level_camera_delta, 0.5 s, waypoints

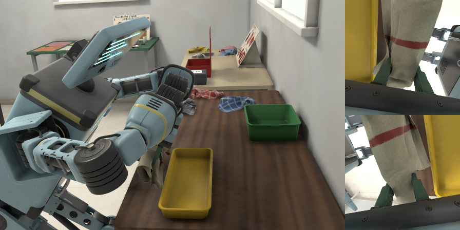R -108 515 992, -38 92 5, 91 38 -16, 35. L -87 516 1122, -37 93 4, -91 -38 17, 42. Base. Camera 645, -2 35 93, 100 6 0

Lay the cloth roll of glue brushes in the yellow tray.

R482530496499500503493 L481530496501500503492
